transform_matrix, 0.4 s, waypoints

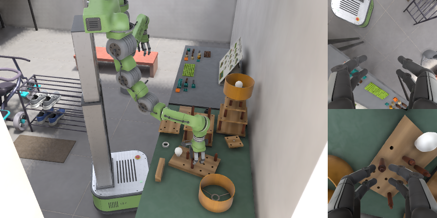R 426 -480 88, 0 0 -100, -3 100 0, 28, tips 18 -22 147, 18 22 147, -18 22 146, -18 -21 146. L 267 540 265, 0 0 -100, -37 93 0, 69, tips 18 43 147, 18 -43 147, -18 -43 146, -18 43 147. Base. Camera 48 -1525 1228, 15 79 -59, 98 -18 1
right matrix: -0.999 -0.034 -0.004 0.426 -0.034 0.999 0.002 -0.480 0.004 0.002 -1.000 0.088; gripper: 0.028; thumb: 0.018 -0.022 0.147; index: 0.018 0.022 0.147; middle: -0.018 0.022 0.146; ring: -0.018 -0.021 0.146
left matrix: -0.929 -0.371 -0.003 0.267 -0.371 0.929 0.000 0.540 0.003 0.001 -1.000 0.265; gripper: 0.069; thumb: 0.018 0.043 0.147; index: 0.018 -0.043 0.147; middle: -0.018 -0.043 0.146; ring: -0.018 0.043 0.147
base: 0.000 0.000 0.000

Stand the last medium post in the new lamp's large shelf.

right matrix: -0.999 -0.034 -0.002 0.426 -0.034 0.999 0.000 -0.481 0.002 0.000 -1.000 0.086; gripper: 0.026; thumb: 0.018 -0.021 0.147; index: 0.018 0.020 0.147; middle: -0.018 0.021 0.146; ring: -0.018 -0.020 0.146
left matrix: -0.929 -0.371 -0.003 0.266 -0.371 0.929 -0.001 0.540 0.003 0.000 -1.000 0.265; gripper: 0.070; index: 0.018 -0.043 0.146; ring: -0.018 0.042 0.146
